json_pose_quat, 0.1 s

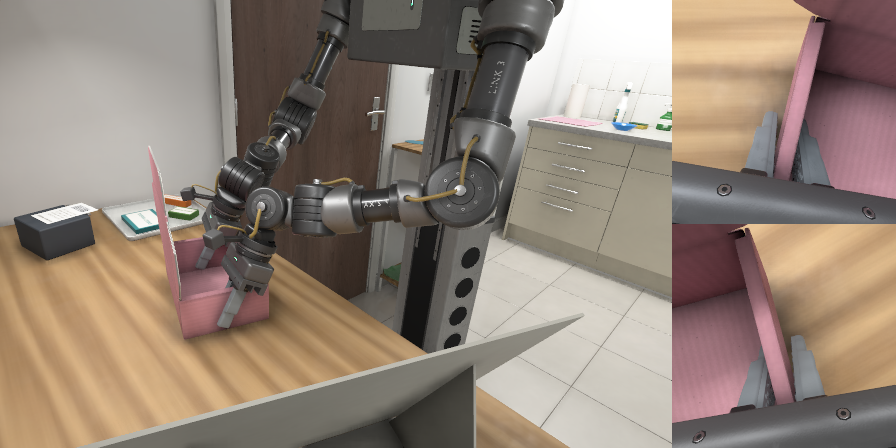R 521 -61 22, 45 -7 -89, -2 -100 7, 15. L 517 168 28, 47 11 -88, 7 -99 -8, 14. Base. Camera 611 764 468, -42 -82 -40, -90 43 6
{"right": {"position": [0.521, -0.061, 0.022], "rotation": [0.034, 0.972, -0.003, 0.231], "gripper": 0.015}, "left": {"position": [0.517, 0.168, 0.028], "rotation": [0.049, -0.969, -0.023, -0.243], "gripper": 0.014}, "base": [0.000, 0.000, 0.000]}

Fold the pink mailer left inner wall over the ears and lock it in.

{"right": {"position": [0.521, -0.061, 0.018], "rotation": [0.038, 0.971, -0.003, 0.236], "gripper": 0.014}, "left": {"position": [0.519, 0.170, 0.017], "rotation": [0.059, -0.967, -0.027, -0.246], "gripper": 0.010}}
